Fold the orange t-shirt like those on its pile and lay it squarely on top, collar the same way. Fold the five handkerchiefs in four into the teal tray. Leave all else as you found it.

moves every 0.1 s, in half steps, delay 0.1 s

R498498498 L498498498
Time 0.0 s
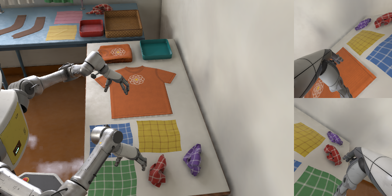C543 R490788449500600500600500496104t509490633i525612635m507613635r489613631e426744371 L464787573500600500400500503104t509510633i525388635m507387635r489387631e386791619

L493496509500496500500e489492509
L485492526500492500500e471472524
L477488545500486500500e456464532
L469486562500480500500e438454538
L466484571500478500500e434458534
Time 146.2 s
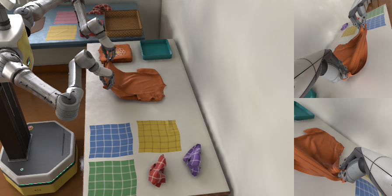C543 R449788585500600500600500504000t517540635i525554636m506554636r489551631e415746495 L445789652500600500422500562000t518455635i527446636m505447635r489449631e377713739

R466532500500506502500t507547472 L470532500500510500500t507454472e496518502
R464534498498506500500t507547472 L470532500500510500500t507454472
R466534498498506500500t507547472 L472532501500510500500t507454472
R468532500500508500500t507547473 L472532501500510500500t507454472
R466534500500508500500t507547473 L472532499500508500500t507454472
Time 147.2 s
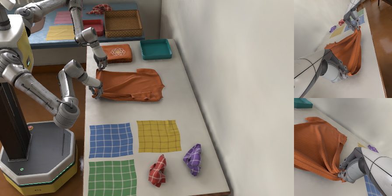C543 R433807585500600500600500492000t517540635i525555636m506554636r489551631e411761499 L431807653500600500433500575000t518455634i527446636m505447635r489449631e373724743

R472532499500506502500t507547473e489528507 L476528499500508500500t507455472
R478524499500504500500t507547473 L482522498500506500500t507455472
R484516500500502500500t507547473 L488514499500504500500t507455472
Rt507547473 Lt507455472
Rt507547473 Lt507455472
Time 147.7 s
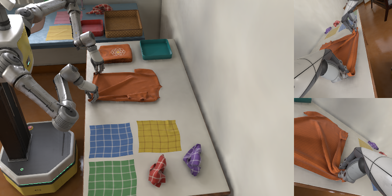C543 R426814585500600500599500487000t517540635i525555636m506554636r489551631e408769500 L425814653500600500439500579000t518455634i527446636m505447635r489449631e371729744

Rt507547473 Lt507455472
Rt507547473 Lt507455472
Rt507547473 Lt507455472
Rt507547473 L498500498t507455472
R500500496t507547473 L498500496t507455472
Rt507547473 Lt507455472
Rt507547473 Lt507455472
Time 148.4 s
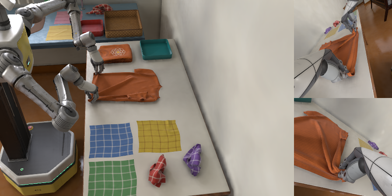C543 R426814585500600500599500487000t517540635i525555636m506554636r489551631e408769500 L425814653500600500439500579000t518455634i527446636m505447635r489449631e371729744

Rt507547472 Lt507455472
Rt507547472 Lt507455472
R496496500t507547473 Lt507455472
R495490505500502500500t507547473 Lt507455472
R491484511500504500500t507547473 L496500500500502500500t507455472
R488480520500504500500t507547473 L494500501t507455472
R485478524500504500500t507547473 L492500501t507455472
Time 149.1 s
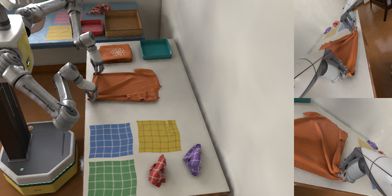C543 R425812588500600500599500485000t517540635i525555636m506554636r489551631e410770504 L425815653500600500439500580000t518455634i527446636m505447635r489449631e371729744

R485482524498504500500t507547473e519502538 L492502499500502500500t507455472
R489488524498506500500t507547473e529484539 L492502499t507455472
R493492527t507547473e535470538 L494502501t507455472
R495496527500504500500t507547473e532468534 L494502501500502500500t507455472
R495500525500504500500t507547473e528470535 L494500499t507455472
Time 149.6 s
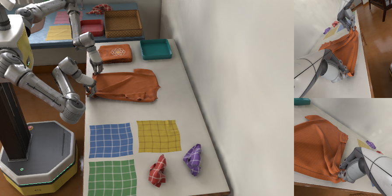C543 R423809594500600500598500482000t517540635i525555636m506554636r489551631e415767512 L424815653500600500440500580000t518455634i527446636m505447635r489449631e370729744

R497504525500504500500t507547473e522480534 L492500499t507455472
R499508526500504500500t507547473e516490534 L492500499500502500500t507455472
R499512526500506500500t507547473e512496533 L492502499t507455472
R497516527t507547473e514488535 L494502499t507455472
R497520527502504500500t507547473e516482534 L494502499t507455472
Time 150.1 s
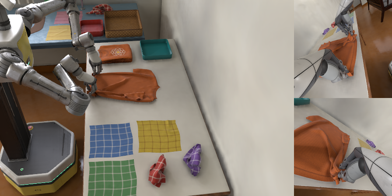C543 R422812601500600499597500477000t517540635i525555636m506554636r489551631e421763522 L422816653500600500441500581000t518455634i527446636m505447635r489449631e370730745

R499518522t507547473e514484529 L494500499500502500500t507455472
R500514514500502500500t507547473e509490521 L494500499t507455472
R499506506t507547473e503494512 Lt507455472
Rt507547473 L498498498t507455472
R498500498t507547473 Lt507455472
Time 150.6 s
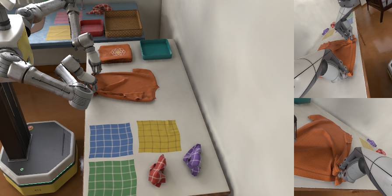C543 R423815606501600499597499475000t517540635i525555636m506554636r489551631e424760529 L421817653500600500442500582000t518455634i527446636m505447635r489449631e369730745

Rt507547473 Lt507455472
Rt507547473 Lt507455472
Rt507546474 Lt507455472
Rt505541479i494477489m499487493r500503500 Lt507455472
R498498500t501518492i498497497m500502497r500513501e506486503 Lt507455472
Rt498492499i500515500m500515500r500525502e511476507 Lt507455472
R498498500t497484500i500520500m501518500r500519501e511476507 Lt507455472
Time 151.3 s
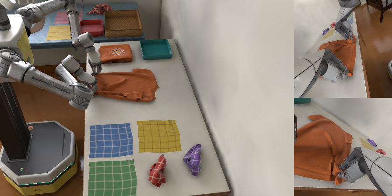C543 R422815606500600500597499475000t517540634i525555636m506555636r489555631e424759529 L421817653500600500442500582000t518455634i527446636m505447635r489449631e369730745

R498496502t497480501i500521499m500520500r500509499e509480507 Lt507455472
Rt498488501i499517499m500511500r500504498e509478507 Lt507455472
R498498500t500497500i499511498m500504500r500503499e509478507 Lt507455472
R498498500e509478507 Lt507455472
R498496500i500502500e507482505 Lt507455472
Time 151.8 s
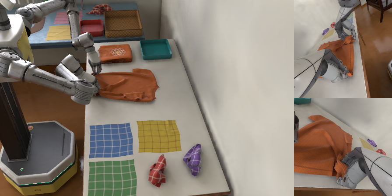C543 R422815607501600499597499475039t514524634i524582634m506577635r489576631e427752532 L421817653500600500442500582000t518455634i527446636m505447635r489449631e369730745

R498496500t501508499r500499500 Lt507455472
Rt501515497i500495501m500497499 Lt507455472
R498498500t502522494i500489499m500495498 Lt507455472
R498498500t502520494i500488499m500494498 Lt507455472
Rt500509497i500493499r500498500 Lt507455472
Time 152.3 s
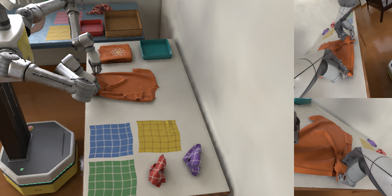C543 R422815607500600499597500475021t517538632i524578634m507574634r489575631e428751533 L421817653500600500442500582000t518455634i527446636m505447635r489449631e369730745

Rt498498502i500500501m500499501r500497500 Lt507455472
Rt498493504m500500501r500496500 Lt507455472
Rt498491504i501504501 Lt507455472
R500490498t498494502r500497500 Lt507455472
R501476496500498500500t499496501m500499500r500497500e507474495 Lt507455472
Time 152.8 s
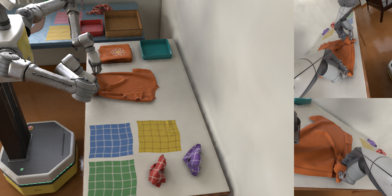C543 R422815607500600499597500475014t517542632i524573635m507570634r489571631e428751533 L421817653500600500442500582000t518455634i527446636m505447635r489449631e369730745

R503460492502494502500t499497501e515438490 Lt507455472
R506446487502490502500t498489501i500499501m500504501r500505500e514426480 Lt507455472
R510442487500488500500t498488501i500501501m500506501r500508500e507438477 Lt507455472
R507462489e504464479 Lt507455472
Ri500501500 Lt507455472
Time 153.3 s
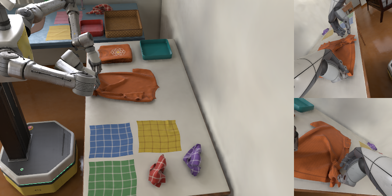C543 R424804606500600500598500482028t515530634i525575636m507573635r489573631e430737529 L421817653500600500442500582000t518455634i527446636m505447635r489449631e369730745

Lt507455472
Rt500499500 Lt507455472
Ri500499500 Lt507455472
R509492495t500498500i500501500m500501500r500501500 Lt507455472
R525482491500498500500 Lt507455472
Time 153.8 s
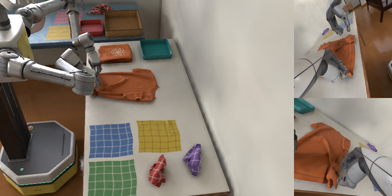C543 R425802605500600500598500482034t514526634i525576636m507576635r489576631e430736529 L421817653500600500442500582000t518455634i527446636m505447635r489449631e369730745

R543472487t500499500m500501500 Lt507455472
R557466485500498500500 Lt507455472
R564464482500496500500e493458463 Lt507455472
R568466482e491460463 Lt507455472
R568472482502498498500e492470469 Lt507455472
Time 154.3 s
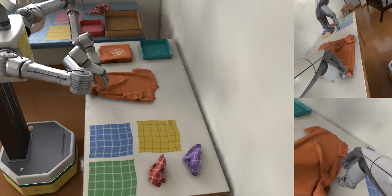C543 R439794601499600499599500485036t514524634i525577636m507577635r489577631e429727521 L421817653500600500442500581000t518455634i527446636m505447635r489449631e369730745

R567474484502498498500e493474473 Lt507455472
R565480484500496500500e493478477 Lt507455472
R567482486 Lt507455472
R567486486502498498500 Lt507455472
R567490486502496498500 Lt507455472
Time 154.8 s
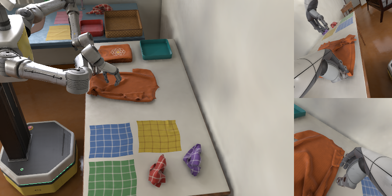C543 R460789597499600500599501488036t514524634i525577636m507577635r489577631e427720513 L421817653500600500442500581000t518455634i527446636m505447635r489449631e369730745

R567496486 Lt507455472
R569500486e500500500 Lt507455472
R567504486501500496500e501502506 Lt507455472
R567508488e503508508 Lt507455472
R567512488e505514509 Lt507455472
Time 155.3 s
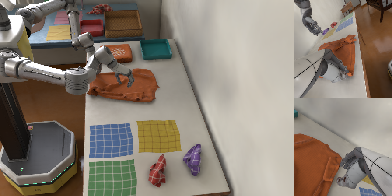C543 R477789594500600500599500489036t514524634i525577636m507577635r489577631e427719512 L421817653500600500442500582000t518455634i527446636m505447635r489449631e369730745

R567514488500500496500e508516515 Lt507455472
R565522488e506520519 Lt507455472
R565524490e507520523 Lt507455472
R567526490 Lt507455472
R567530490501500496500 Lt507455472
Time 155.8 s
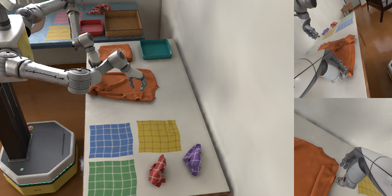C543 R499795591501600499599499489036t514524634i525577636m507577635r489577631e429723518 L421816653500600500442500582000t518455634i527446636m505447635r489449631e369730745

R557532491 Lt507455472
R544526495 Lt507455472
R524516497 Lt507455472
R506506497 Lt507455472
Lt507455472
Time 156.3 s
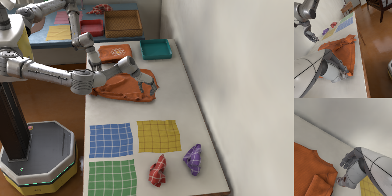C543 R509801590502600500599498489036t514524634i525577636m507577635r489577631e430728522 L421817653500600500442500582000t518455634i527446636m505447635r489449631e369730745

Lt507455472
Lt507455472
Lt507455472
R498502500 Lt507455472
R500512502 Lt507455472
R502522504 Lt507455472
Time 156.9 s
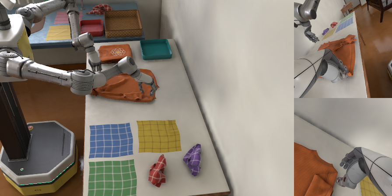C543 R509801590503600500599497489036t514524634i525577636m507577635r489577631e430729522 L421817653500600500442500581000t518455634i527446636m505447635r489449631e369730745

R503534506e507520525 Lt507455472
R505542507 Lt507455472
R505544507500502500500 Lt507455472
R505540507 Lt507455472
R503534506 Lt507455472
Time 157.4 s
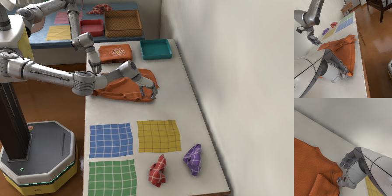C543 R511812592502600500599498488036t514524634i525577636m507577635r489577631e430736528 L421817653500600500442500581000t518455634i527446636m505447635r489449631e369730745

R500522504 Lt507455472
R500510500 Lt507455472
Lt507455472
R498498498 Lt507455472
Lt507455472
Lt507455472
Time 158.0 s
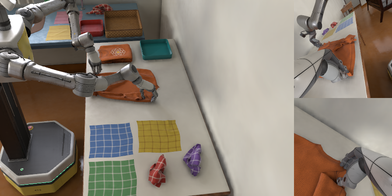C543 R512817593502600500599498488036t514524634i525577636m507577635r489577631e430739529 L421817653500600500442500582000t518455634i527446636m505447635r489449631e369730745

R498502498 Lt507455472
R498506498 Lt507455472
R498506498 Lt507455472
R498506498 Lt507455472
R498508498 Lt507455472
Lt507455472
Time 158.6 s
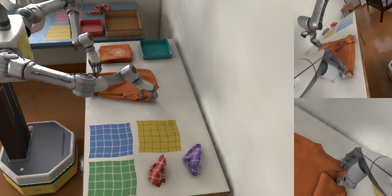C543 R512818593502600500599498488036t514524634i525577636m507577635r489577631e430740530 L421816653500600500442500582000t518455634i527446636m505447635r489449631e369730745

Lt507455472
Lt507455472
Lt507455472
Lt507455472
Lt507455472
Lt507455472
R500506498 Lt507455472
R506506499 L500502498t507455472
R514506498 L500504498t507455472
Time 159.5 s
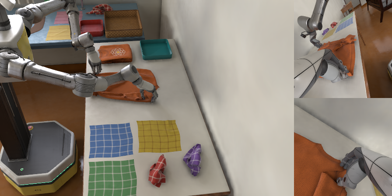C543 R512818593502600500599498488037t514524634i525577636m507577635r489577631e430740530 L421817653500600500442500582000t518455634i527446636m505447635r489449631e369730745

R516506498 L498506498t507455472
R516506496 L498506498t507455472
R516506496t501504500 L500506500t507455472
R516506496 Lt507455472
R516506496t501505500 Lt507455472
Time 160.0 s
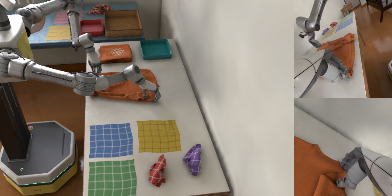C543 R516818593501600500599499488040t514521634i525577636m507577635r489577631e430740533 L421818653500600500442500582000t518455634i527446636m505447635r489449631e369731745

R518506498t501506500 Lt507455472
R518506498 L500504498t507455472
R516506498t501506500 Lt507455472
R516506496 Lt507455472
R516506496 L502506500t507455472
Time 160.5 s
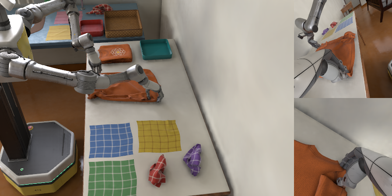C543 R521818593501600500599499488037t514524635i525577636m507577635r489577631e431741537 L421818653500600500442500582000t518455634i527446636m505447635r489449631e369731745

R516506496t501505499 L508504499t507455472
R518506496 L514504498t507455472
R518506498 L516504498t507455472
R516504498 L516504500t507455472
R516504496t500502500 L516504500t507455472
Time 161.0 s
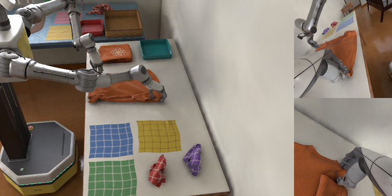C543 R526818593502600500599498488035t515526634i525577636m507577635r489577631e431743542 L424818653500600500442500582000t518455634i527446636m505447635r489449631e371731744

R516506496 L516504500t507455472
R516506498 L516504498t507455472
R516506496t500502499 L516504498t507455472
R516506496 L516504498t507455472
R516506496t500502499 L516506500t507455472
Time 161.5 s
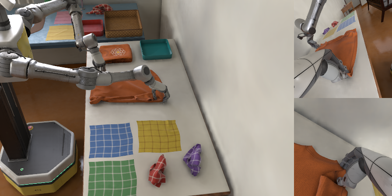C543 R530818592502600500599498488036t514525634i525577636m507577635r489577631e430744548 L428818653500600499442500582000t518455634i527446636m505447635r489449631e374730742

R516506498 L516504500t507455472
R514506496 L514504500t507455472
R506506497 L508506499t507455472
Lt507455472
Lt507455472i490527485
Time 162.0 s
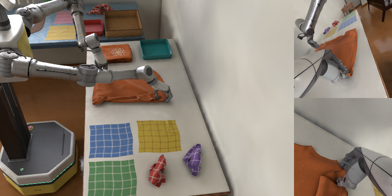C543 R534818592502600500599498488037t514524634i525577636m507577635r489577631e429746557 L432818653500600500442500582000t518455634i527446636m505447635r489449631e376729741

Rt500503500 Lt507455472
Lt506456474i491526486m500513493r500499500
L500504500t503473486i495512493m501502496r500491501
L498504500t498503498i499489501m501486500r500480502
Rt500503501 L498504502t497521500i499478500m500476501r500478501
L498506502t496524501i499478500m500479501r500486499
L498504502t497520501i498478499m500482500r500491499
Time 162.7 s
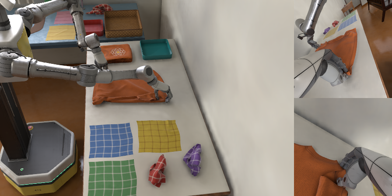C543 R534818593502600500599498488037t514524634i525577636m507577635r489577631e429746557 L431818653500600499442501582016t516465634i525435635m506431635r489429633e376729741

Rt501504500 Lt499507500i498484499m500488500
L498504500t500501500i498489499m500492500r500497500
L496502500t500499500
Rt501504499 L496502500t500498500i500498500m500498501
L498502500i501502501m500500501
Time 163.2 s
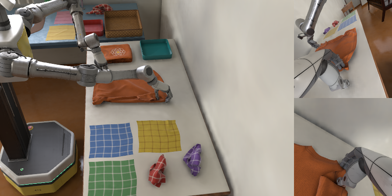C543 R534818593502600500599498488037t514524635i525577636m507577635r489577631e429746557 L431818654500600500442501582044t514476634i523415634m506417634r489423632e375729741

L498502502i501504501m500502501
L496502502i501505501m500503501
Rt500503499 Li501505501m500504501
L496504502i501505500m501504501
Li501504500m501504500
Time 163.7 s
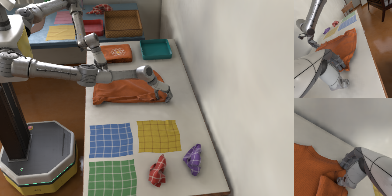C543 R534818593502600500599498488036t514525634i525577636m507577635r489577631e429746557 L431818654501600499442501582039t514475634i525420636m506420635r489423632e374728742

Rt500502500 Li500504500
Li500503500m500502500
hold
R496502497t500501500 L498500500
R495486495498496500500 L498486500502502502500
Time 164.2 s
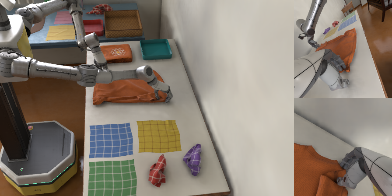C543 R534818593502600500599498488036t514525634i525577636m507577635r489577631e429746557 L431818654501600499442501582036t514475634i525424635m507423635r489423632e374728742

R493468495498492500500 L496466499502504502500
R489448493500488500500 L495446495502506500500i500499500m499500500
R485440492502484502500t500499501 L493438493502508500500
R483452492502480502500 L495446493502508502500m500499500
R483470492500476502500t500499500 L499460490500510502500
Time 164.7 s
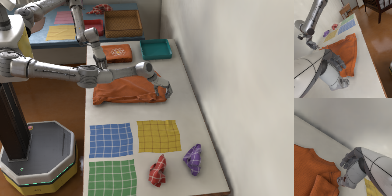C543 R532807591501600499600499501036t514525634i525577636m507577635r489577631e432738543 L430805654500600501447499585036t514475634i525423635m506423635r489423632e375715741

R485480492500474502500e500480470 L498472486500512500500
R485482490500474500500e503480471 L500478480500512500500
R483480490502474500500 L499480472500514500500
R480484488502474502500 L498480464500514500500
R480486486500474502500 L497484458502514502500e540468461
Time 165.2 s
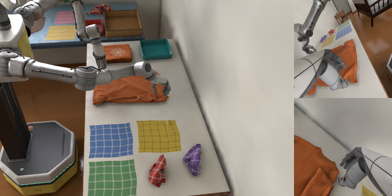C543 R529802590501600499597499523036t514525634i525577636m507577635r489577631e432733534 L430800649500600500457500590036t514475634i525423635m507423636r489423632e378708738

R478486487500474500500 L498486452502514502500e545472454
R478488487502474500500 L499486446500514500500e541480459
R478490487500474502500 L499486442500514500500e543484454
R476490485500474502500 L500488436500514500500e546490450
R474490485500474500500 L501488427500514498500e548494446
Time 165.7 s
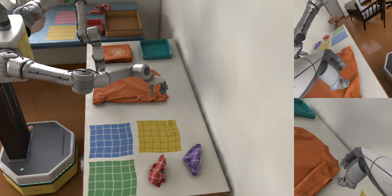C543 R524799587501600499588499547036t514525634i525577636m507577635r489577631e430729525 L430796635499600501469499595036t514475634i525423635m507423636r489423632e388702728

R474492483500474500500 L500490421500512498500e547496442
R474494483500474502500 L500492417500514500500
R472494483500474502500 L501494413498514500500
R472494483500474500500 L501496413498512500500
R474496487500480502500 L499498428500510500500
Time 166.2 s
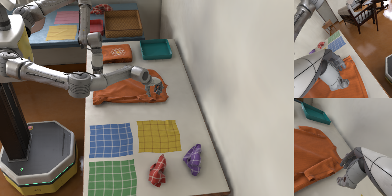C543 R516798582502600500572499569036t514525634i525577636m507577635r489577631e427727514 L432794610499600501483499599036t514475634i525423635m507423636r489423632e403700707

R481498490500486502500 L499498446500508498500
R489498495500492500500 L499496472
L497498494
hold
hold
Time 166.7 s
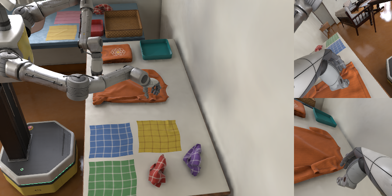C543 R514798580501600500567499574036t514525634i525577636m507577635r489577631e426727512 L432794603500600501486499599036t514475634i525423635m507423636r489423632e407701701

hold
hold
R496498502
R494498503 L496500502
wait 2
R498498502 L496500499
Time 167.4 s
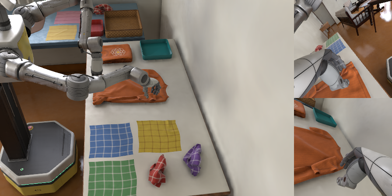C543 R514798580501600500567499574036t514525634i525577636m507577635r489577631e426727512 L432794603500600501486499599036t514475634i525423635m507423636r489423632e406701701

R501502508 L496502486498502500500
R504506514 L495506474498504500500
R508512519502500500500 L493514463498506500500
R509516523 L494520454498506500500
R509518521 L496524454498506498500
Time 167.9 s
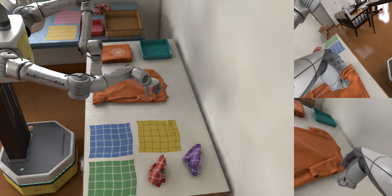C543 R516801584501600501567499574036t514525634i525577636m507577635r489577631e428729515 L431797596499600500490500599036t514475634i525423635m507423636r489423632e409703697

R508520519502500498500 L495526458496508499500e517526462
R506522515 L494528465496508499500e515524462
R501524512502500498500 L494530470496506499500
R499524506 L495534474498504500500
R499524506 L497536478498504500500
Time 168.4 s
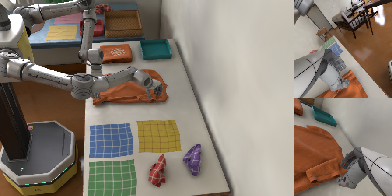C543 R518807588502600502567497574036t514525634i525577636m507577635r489577631e429734521 L431805586500600497496503600036t514475634i525423635m507423636r489423632e413711687

R500526504 L496542482
R498528502 L494544487500500498500
R496524502 L497538492
R496516502e502510518 L498528496
R496506500 L498516498
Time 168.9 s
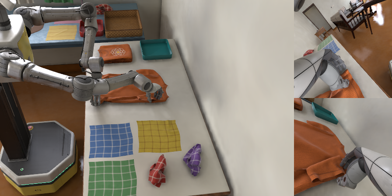C543 R519815588502600502567497574036t514525634i525577636m507577635r489577631e429739525 L431816581500600497498503600036t514475634i525423635m507423636r489423632e415723682

L496504500
R496496502
Lt500501500
hold
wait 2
R494496503
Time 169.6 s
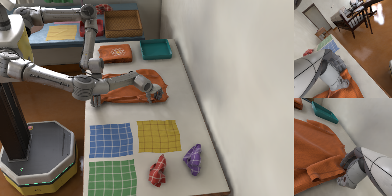C543 R519815588502600502567497574036t514525634i525577636m507577635r489577631e429739525 L431817581500600497497503600037t514476634i525423635m507423636r489423632e415724683

hold
hold
hold
Rt500503500i500496500m500496500r500497500 Lt501496500i500503500m500504500r500504500
Rt501504500i500494500m500495500r500495500 Lt501495500i500505500m500505500r500506500
Rm500495500r500495500 Lt501495500m500505500
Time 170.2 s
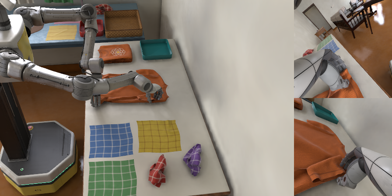C543 R519815588502600502567497574033t515526634i525575636m507575636r489576631e429739525 L431817581500600497497503600033t515474634i525425635m507425636r489425632e415724683

Rt501504500i500494500m500495500r500495500 Lt501496500i500505500m500506500r500506500
Ri500494500m500495500r500495500 Lt501496500i500505500m500506500r500506500
Rt500503501i500494500m500494500r500495500 Lt501496500i500505500m500506500r500506500
Rt501503501i500494500m500494500r500495500 Lt501496500i500505500m500506500r500506500
Rt501504500i500494500m500494500r500495500 Lt501496500i500505500m500506500r500506500
